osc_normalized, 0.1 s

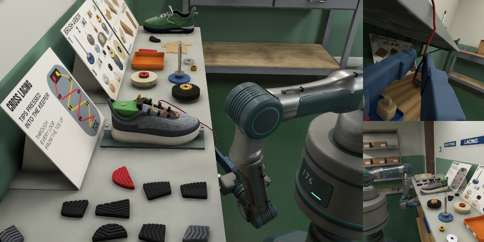R 409 -212 761, 20 -95 24, -98 -21 -1, 15. Base. Camera 849 650 1502, -29 -79 -54, -94 34 2

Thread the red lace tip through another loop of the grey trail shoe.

[0.002, 0.000, -0.002, 0.000, 0.000, 0.000, 0.67, 0.000, 0.000, 0.000]
